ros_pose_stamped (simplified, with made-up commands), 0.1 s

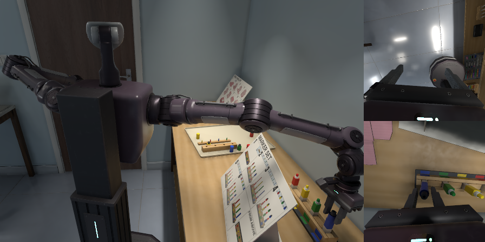R -53 -808 116, 0 0 -100, 92 40 0, 34. L 404 380 94, 0 0 -100, 0 -100 0, 110. Base. Camera -693 -389 706, 90 15 -41, 17 -98 2
right_pose: {position: {x: -0.0528, y: -0.8084, z: 0.1156}, orientation: {x: -0.549, y: -0.836, z: -0.002, w: 0.000}}
right_gripper: {position: 0.0341}
left_pose: {position: {x: 0.4043, y: 0.3799, z: 0.0938}, orientation: {x: -1.000, y: 0.000, z: 0.001, w: 0.000}}
left_gripper: {position: 0.1100}
base: {forward: 0.0000, left: 0.0000, turn_left: 0.000}

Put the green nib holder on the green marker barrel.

right_pose: {position: {x: -0.0536, y: -0.8085, z: 0.1337}, orientation: {x: -0.550, y: -0.835, z: -0.002, w: 0.000}}
left_pose: {position: {x: 0.4041, y: 0.3799, z: 0.0939}, orientation: {x: -1.000, y: 0.000, z: 0.001, w: 0.000}}
